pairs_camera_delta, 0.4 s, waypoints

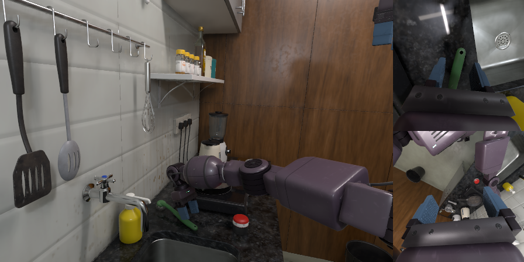R 504 -228 595, -4 98 20, -87 7 -49, 94. L -27 334 937, 30 95 -8, -61 13 -78, 52. Camera 568, 4 -98 -20

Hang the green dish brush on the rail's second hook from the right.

R: position x=+1 y=+0 z=-1 | L: position x=-4 y=+1 z=+3 rotation rx=+0.4 ry=-0.2 rz=+0.0
